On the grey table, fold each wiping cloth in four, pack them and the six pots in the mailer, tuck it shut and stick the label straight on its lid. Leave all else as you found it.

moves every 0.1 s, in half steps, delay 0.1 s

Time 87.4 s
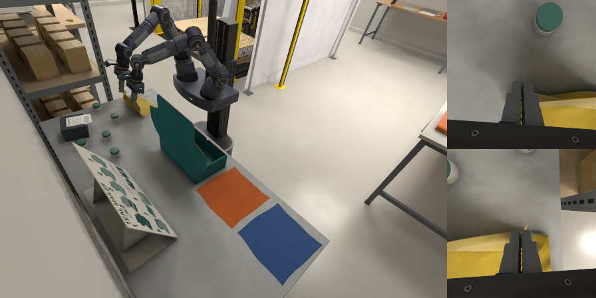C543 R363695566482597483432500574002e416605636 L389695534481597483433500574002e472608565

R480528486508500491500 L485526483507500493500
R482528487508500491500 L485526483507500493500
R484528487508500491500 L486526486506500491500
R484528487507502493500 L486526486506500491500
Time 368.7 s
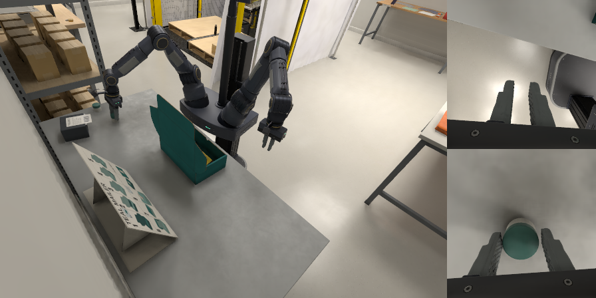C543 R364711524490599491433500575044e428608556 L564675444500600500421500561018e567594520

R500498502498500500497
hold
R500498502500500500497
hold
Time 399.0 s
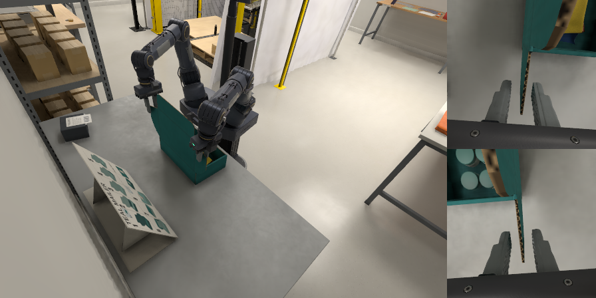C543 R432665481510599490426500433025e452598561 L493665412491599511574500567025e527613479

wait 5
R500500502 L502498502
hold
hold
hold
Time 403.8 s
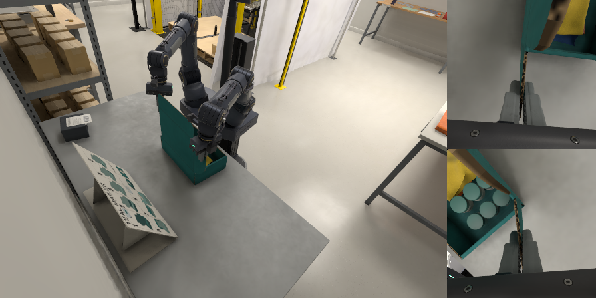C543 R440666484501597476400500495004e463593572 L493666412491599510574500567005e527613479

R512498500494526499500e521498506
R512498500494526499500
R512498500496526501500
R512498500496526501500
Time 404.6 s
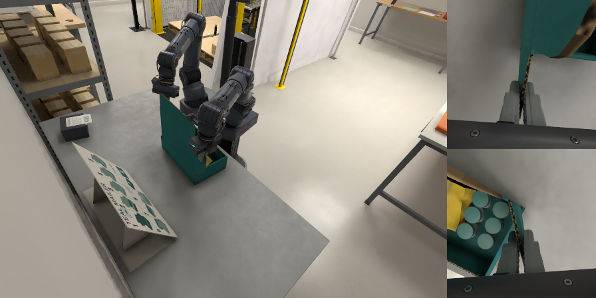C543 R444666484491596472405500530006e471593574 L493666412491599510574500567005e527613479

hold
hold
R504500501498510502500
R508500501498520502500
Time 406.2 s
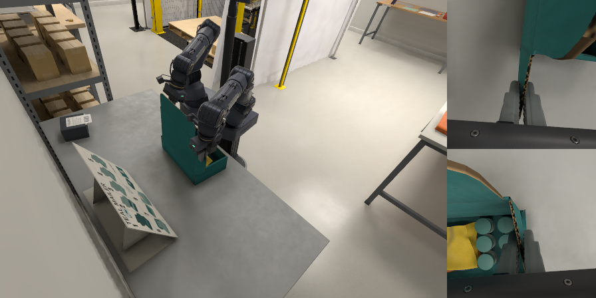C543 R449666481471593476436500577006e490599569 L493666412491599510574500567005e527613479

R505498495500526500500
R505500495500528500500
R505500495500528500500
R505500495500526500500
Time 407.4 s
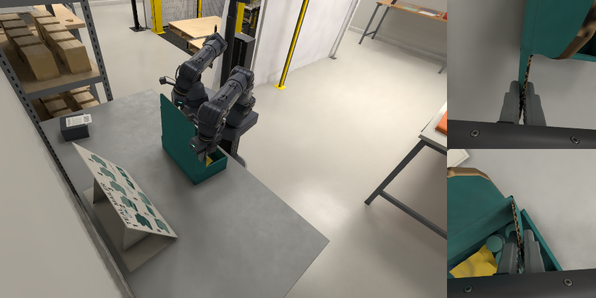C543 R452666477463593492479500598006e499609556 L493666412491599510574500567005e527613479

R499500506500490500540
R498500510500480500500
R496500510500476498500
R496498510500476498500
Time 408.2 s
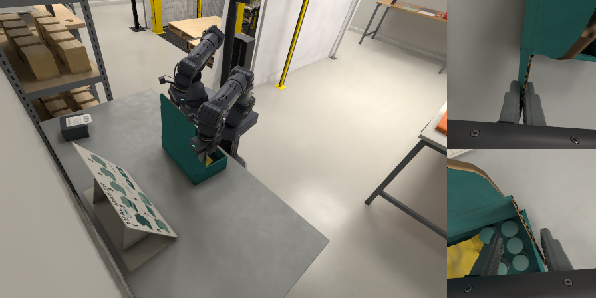C543 R451666479466593483454500589046e496604563 L493666412491599510574500567005e527613479

R496498511500476500500
R498498512500478500500
R499498508500486500500
hold
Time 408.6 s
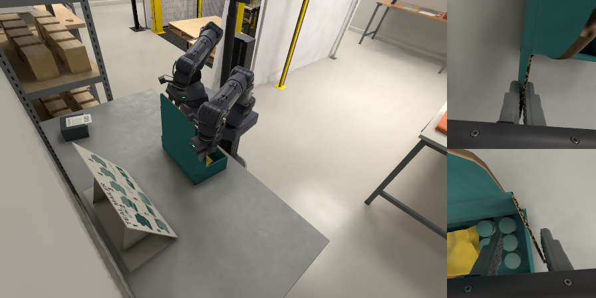C543 R451666481470593478440500580046e493601568 L493666412491599510574500567005e527613479

hold
hold
hold
R497500506500490498514
R492500511500478498500
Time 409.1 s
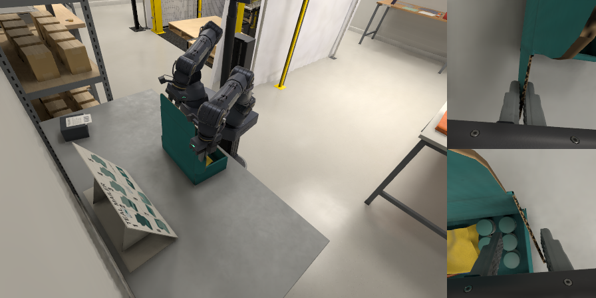C543 R451666481470593477439500579046e493600568 L493666412491599510574500567005e527613479

R490498512500474498500
R490498512502474498500
R490498512502474498500
R492498513502476498500
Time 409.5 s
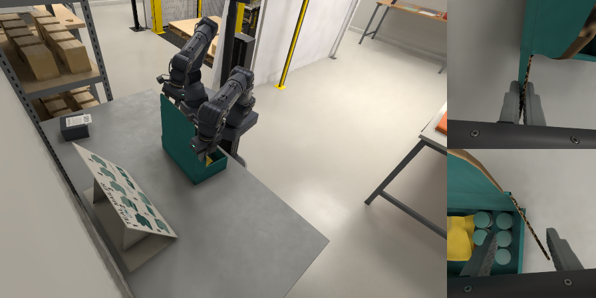C543 R449666483476593474425500566060e487597572 L493666412491599510574500567005e527613479

R494498509500484498500
hold
hold
hold
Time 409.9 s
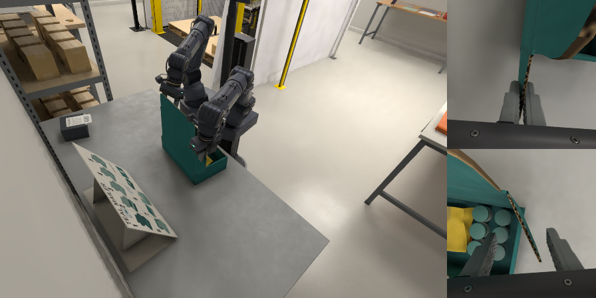C543 R448666484480594472419500559060e482595574 L493666412491599510574500567005e527613479

R501488506 L503498507502488500500
R505480509 L507498509502476502500
R506474511 L509498510502470502500e504486515
R507474509 L507498509502470502500
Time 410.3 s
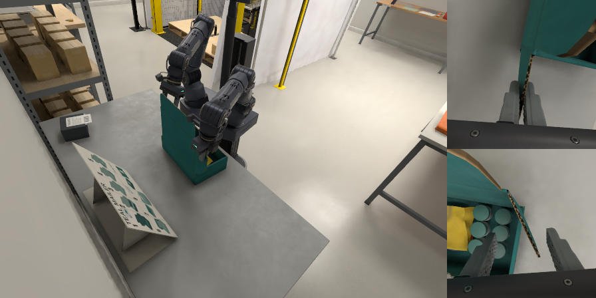C543 R449664485480594472419500559060e482594575 L494666413489599510566500575005e528612480

R505476509 L506498511502470502500
R505478509 L506498513501472504500
R504478511 L506498515503470505500
R505478509 L506498515503470505500
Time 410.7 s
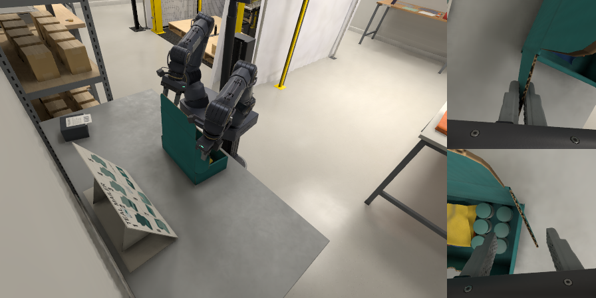C543 R450659486480594472419500559060e482594578 L496666414484598508549501587006e530608483

R503480507 L504498515503470505500
R501482506 L504498515503470505500
R501484506500498500500 L504498515501470504500
R501486506500496500500 L504496515501470504500
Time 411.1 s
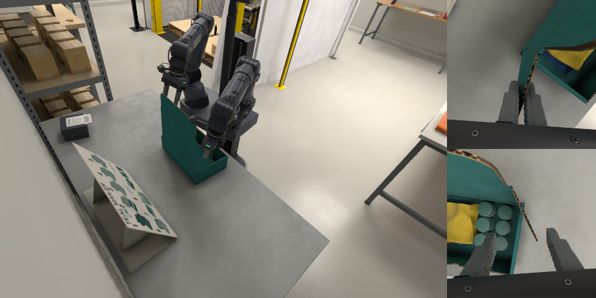C543 R450655487480594472419500559060e481593579 L497666417480598506528500596006e533605487

R501486506500494500500 L501496516501470504500
R501486506498494500500 L501496516501470506500
R501486506498494502500 L501496516501472506500
R499486508498494502500 L502498514501470506500
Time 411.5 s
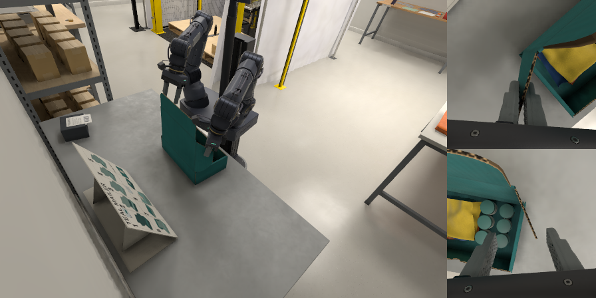C543 R451652488481594471417500555060e480593581 L497666419476597502507500600006e536602492

R499486506498494502500 L500498514499470504500
R499486508498492500500 L499496516499470504500
R499486508498492500500e499498508 L499496516499470506500
R497486508498494502500e499498508 L499498516499470506500
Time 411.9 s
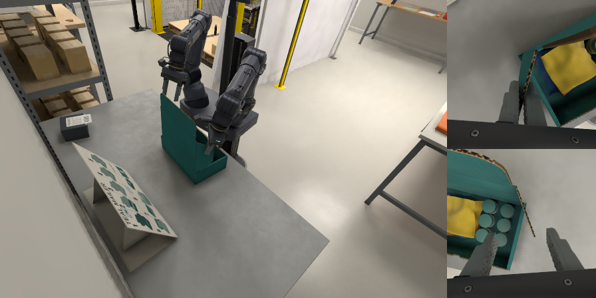C543 R450650489482593469414500551060e478592584 L497666422473596496486500599006e539599497

R499488508498494502500 L497498516499470506500
R497488508498494502500 L495498515499470504500
R495488507498492500500 L495496515497470504500
R495488507498492500500 L496498513497470504500
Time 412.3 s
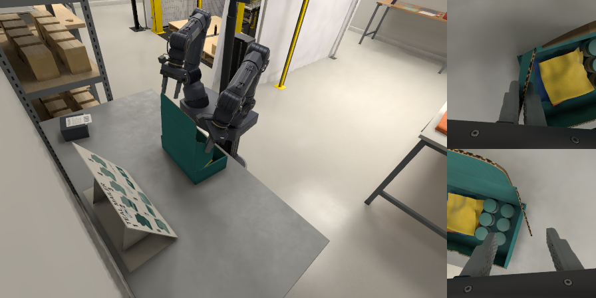C543 R450647490482593466412500547060e477591586 L497666425471595490465500594005e543596502

R494490509498494502500 L495496515497470506500
R496490510498494502500 L493498515497470506500
R494490509498494502500 L494498513497472504500
R492492509498494500500 L492498513497470504500
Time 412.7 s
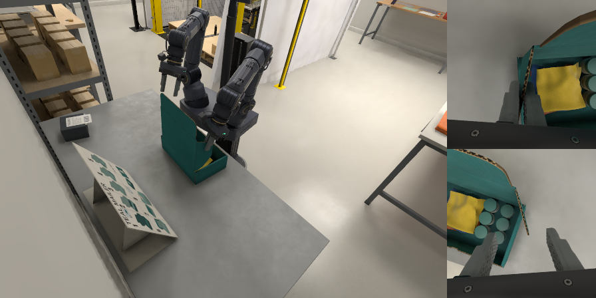C543 R449645491484592464409500542060e475590588 L496666427471594481445500584005e546594506

R492494509500494500500 L492498513495470503500
R494492511500492502500 L492498513495470503500
R494492509498492502500 L492498513498472502500
R492494509498494502500 L492498513500470502500
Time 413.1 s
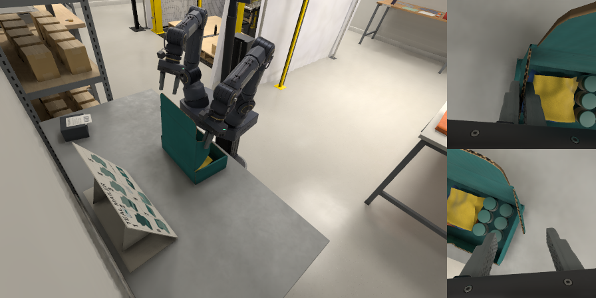C543 R448644492485592463407500537060e472590591 L494666429474593473429500570005e548593510

R492494509498494500500 L490498512500470502500
R492494511498492500500 L488498512500470500500
R492496511498492502500 L488498512500470500500e480496511
R492498509498494502500 L490498511500472500500
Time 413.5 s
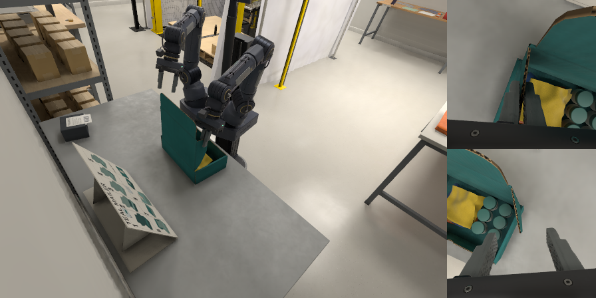C543 R446643494487591461405500533060e469589593 L492666431480593468415500553005e548593512

R495498507 L495498507500482500500
hold
R500498502
hold
L500500502498502500523
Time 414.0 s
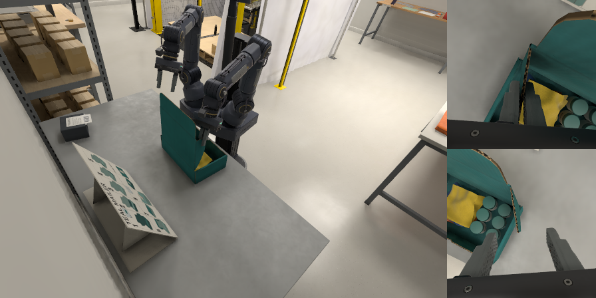C543 R445643494487591460405500531060e467589595 L491666432483593466410500544005e545592513

L504500499498514500500
L509500495500526500500
L512498492500532500500
L511498494500534500500
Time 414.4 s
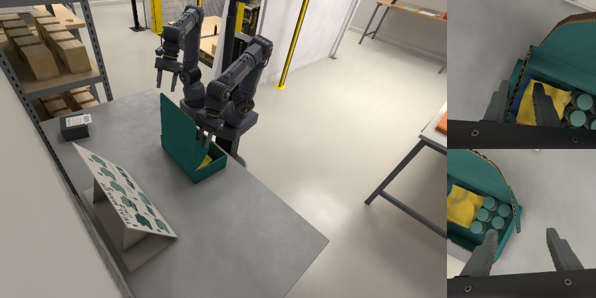C543 R445643494487591460405500531060e468589595 L492666431480593468416500554028e547592513

L511498494500534498500
L511498494502534498500
L510496491502534498500
L510498489503534496500
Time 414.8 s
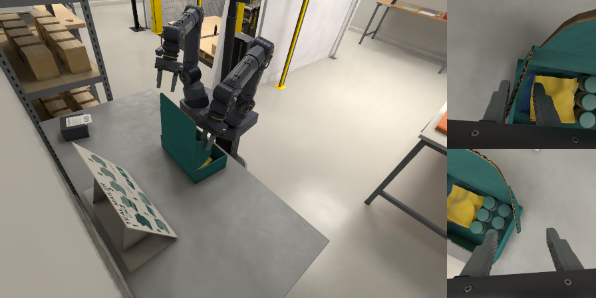C543 R445643494487591460405500531060e468589595 L495666429473593475432500573028e548593510

L506498489503534496500
L506498491503534496500
L504498490501532496500
L504496489501532494500
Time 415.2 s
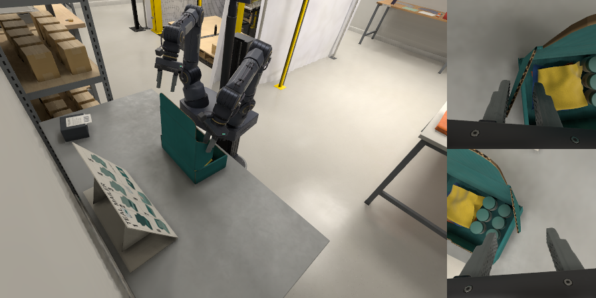C543 R445643494487591460405500531060e468589595 L496666426471594484453500588028e545595506

L510486489503532494500
L515470492503532492500
L525448494501532492500
L529438495501532494500
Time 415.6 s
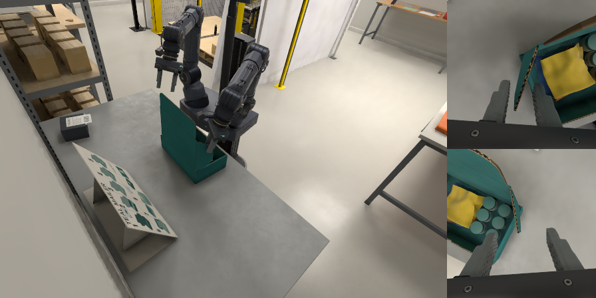C543 R445643494487591460405500531060e468589595 L499662424473596493475500597028e543596501

L538452490501532496500
L541472483500532498500
L546488477500532500500
L552492470500534500500
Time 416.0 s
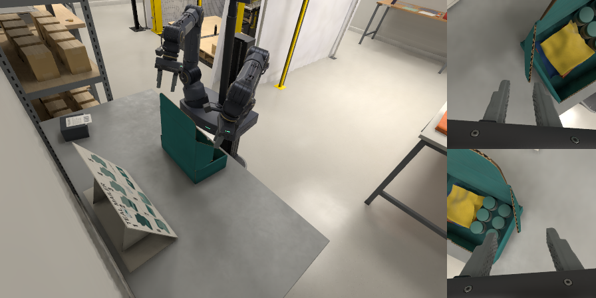C543 R445643494487591460405500531060e467589595 L507653421474597499498500600028e542598498

L559494465500534500500
L557496465500532500500
L539498476500520500500
L513498492
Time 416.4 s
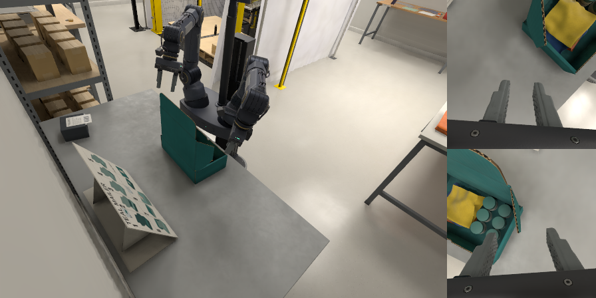C543 R445643494487591460405500531060e467589595 L518653413475597506521500598028e542603488

hold
hold
R503480494498486498497
R505460485495472495500
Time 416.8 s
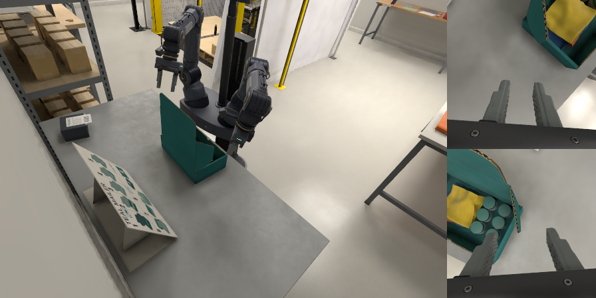C543 R445643494487591460405500530060e467589595 L519653413475597506522500597028e542605487

R504452478493466495500
R508458475493466495500
R511464471493466495497
R513466470493464495500
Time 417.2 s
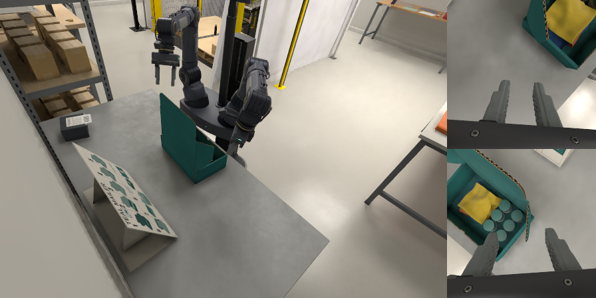C543 R447633489502589454400505506054e462589593 L519653413475597506522500598028e542605487

R513474470493466495497
R514480468493466493500
R514486466491466494497
R514490464489468496500
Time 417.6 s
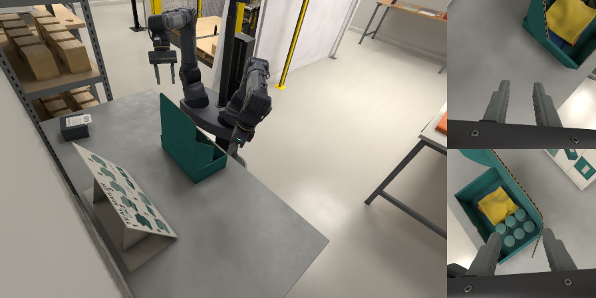C543 R449628481517586453402509480048e459590586 L519653413475597506522500598028e542605487

R515494462486472498497
R517496458482474497500e495508467
R520500453480474499497
R523502449480474499500
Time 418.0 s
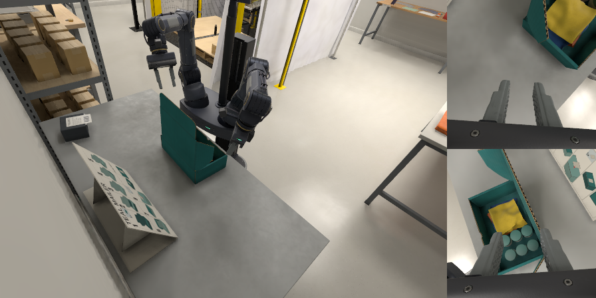C543 R453627472529581448409507460042e457591578 L519653413475597506522500598028e542605487

R525504445480474499497
R526506444478474498500
R528512442478474498497
R525514445480476499500
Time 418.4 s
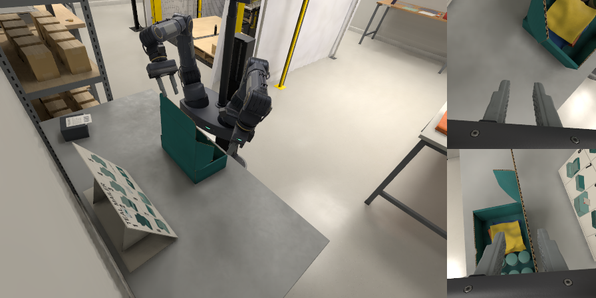C543 R458629460540573444418500442036e455594570 L519653413475597506522500598028e542605487

R518510465488486498497
hold
R499498504498500500497
hold
